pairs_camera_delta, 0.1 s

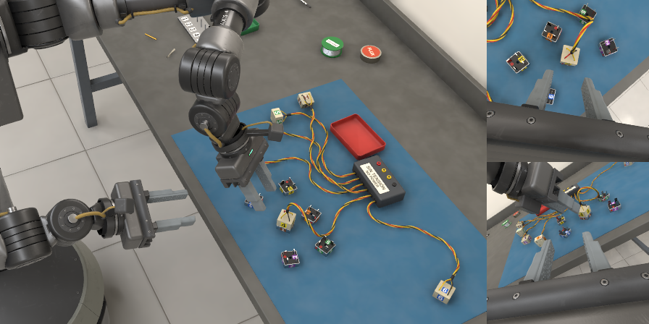R -107 83 1221, 89 -9 44, 29 86 -42, 43. L 39 63 1276, 42 74 53, -40 67 -62, 43. Camera 1061, 4 -67 -75

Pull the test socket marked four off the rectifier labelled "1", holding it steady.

R: position x=+0 y=-1 z=+2 rotation rx=-0.1 ry=-0.1 rz=+0.0 | L: position x=+1 y=-1 z=+1 rotation rx=+0.1 ry=-0.1 rz=+0.0
